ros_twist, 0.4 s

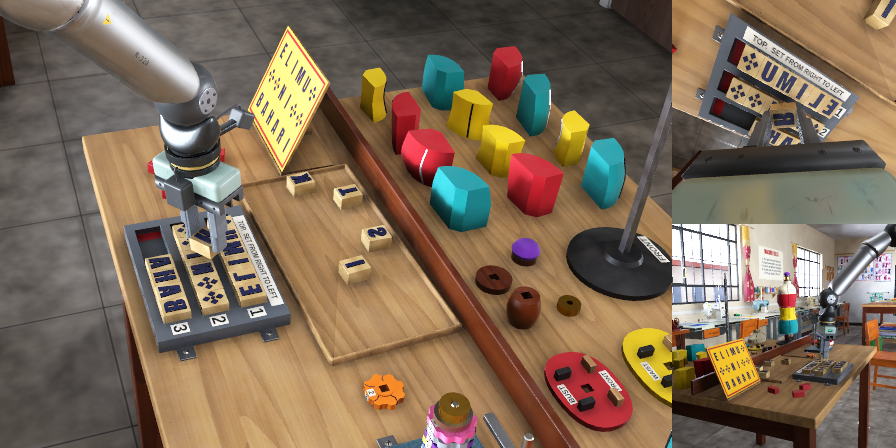R 478 154 859, 8 -1 -100, 57 -82 5, 35. Base. Camera 277 -789 1643, 30 73 -62, 94 -34 5

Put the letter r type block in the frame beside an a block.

twist: {linear: {x: -0.114, y: 0.091, z: -0.007}, angular: {x: -0.14, y: -0.04, z: 1.72}}
gripper: {position: 0.026}
cmd_vel: {linear: {x: 0.000, y: 0.000}, angular: {z: 0.000}}
